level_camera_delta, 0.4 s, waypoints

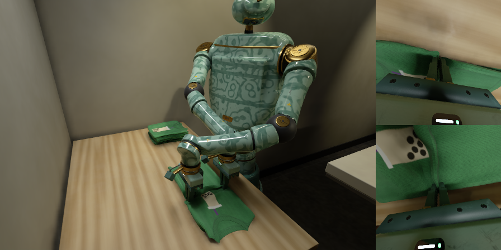R 145 542 641, 0 100 -1, -42 0 91, 7. L 7 542 576, -2 100 0, -41 -1 91, 7. Base. Camera 560, 0 40 92, 100 0 0

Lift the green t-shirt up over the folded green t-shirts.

R500416500500500500499 L495418497500499499498 B500500500
